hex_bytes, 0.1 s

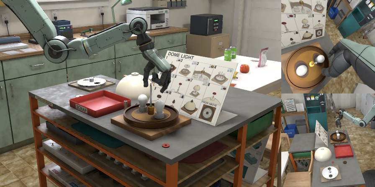R 55 415 1348, -24 97 9, 92 26 -29, 34, tips 19 20 149, 20 93 150, 8 52 89, -13 48 80. Base. Camera 606, 0 31 95, 100 1 0

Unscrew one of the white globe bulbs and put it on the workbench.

80A8558808067FD814B46800800800800800800800800800800800800800800800
